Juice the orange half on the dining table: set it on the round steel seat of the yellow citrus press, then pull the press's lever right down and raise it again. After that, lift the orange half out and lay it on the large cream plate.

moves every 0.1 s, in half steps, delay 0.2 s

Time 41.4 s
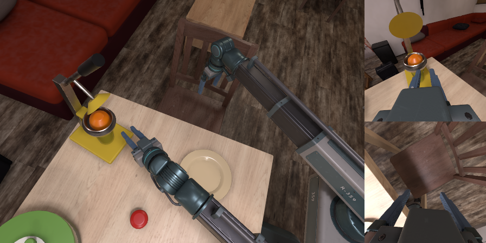C562 R552707401500600500581500558080e568644380 L476672328444544570578500562020e529644266

hold
L502496497500500500497
hold
L501496498500500500497
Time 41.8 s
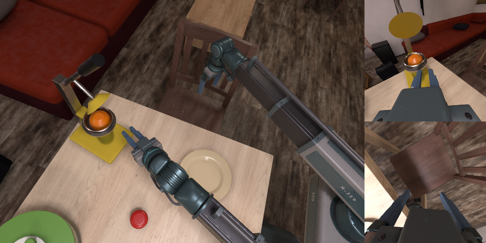C562 R552707401500600500581500558080e568644380 L476672328444544570578500562014e529644266

hold
L501496498500500500497
hold
L499496497500500500540
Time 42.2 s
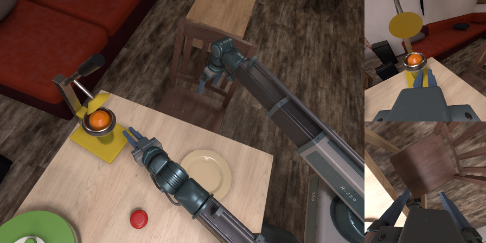C562 R552707401500600500581500558080e568644380 L476672328444544570578500562006e529644266

L494496499500498500540
L486498504500496500540
L476500509499494497540
L465502512499492497540
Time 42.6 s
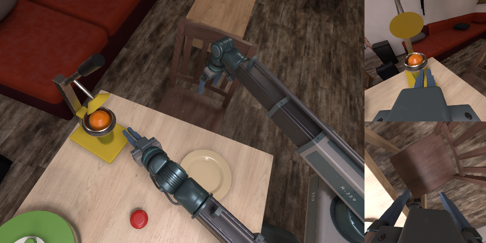C562 R552707401500600500581500558080e568644380 L474672328443544569577500564020e528644267

L458502513498490499533
L457502515498490499500
L459502516498490499500
L459502516499490497500
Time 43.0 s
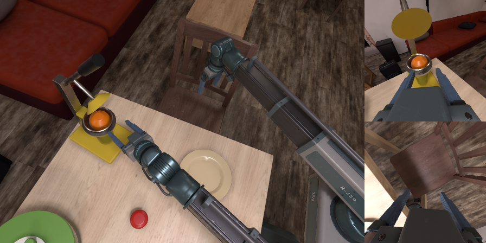C562 R552707401500600500581500558080e568644380 L465673332439546565573500569060e522644273

L459504516498490496500
L458504517497492498500
L462504522497494498500
L465506524498498496500
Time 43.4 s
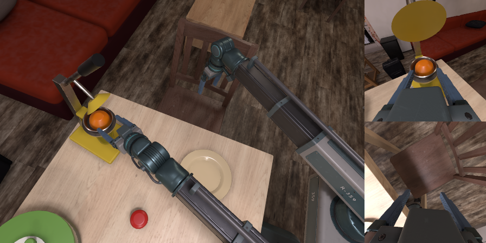C562 R552707401500600500581500558080e568644380 L456675336436548560568500573060e515644280

L470508524496500495500
L475508520496500495500
L482506515496500495500
L487504506498500496500
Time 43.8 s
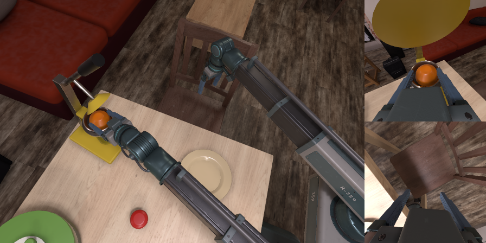C562 R552707401500600500581500558080e568644380 L450677341437552558568500574060e508644287

L491502499
L495500497499500497500
L498498496
L499498495
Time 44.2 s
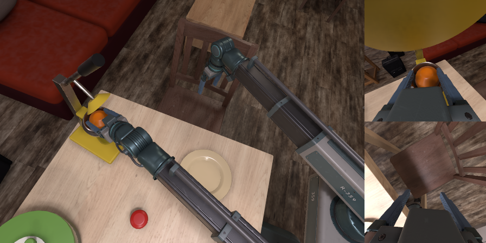C562 R552707401500600500581500558080e568644380 L448678342438554557568500574060e505644289

hold
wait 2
L499496495
hold
L499496495499500502500
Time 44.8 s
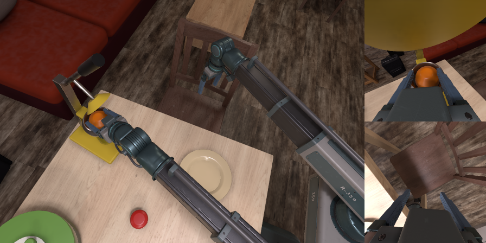C562 R552707401500600500581500558080e568644380 L448678342439554557568499573060e504644289

L499496495
hold
L500496496
hold
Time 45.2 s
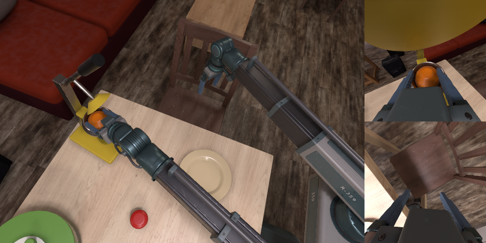C562 R552707401500600500581500558080e568644380 L447678341438554557568500573060e504644288

hold
L503496499
L503498502
L505500503498500499500
L505502503497500498500
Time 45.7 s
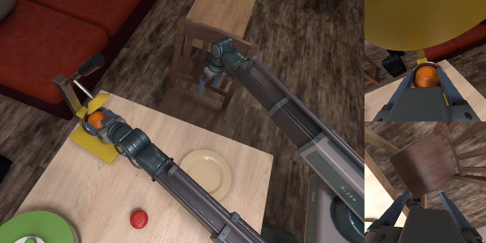C562 R552707401500600500581500558080e568644380 L447678342438554557568500574060e504644288

L502504501498500496500
L501504498498500496504
hold
hold
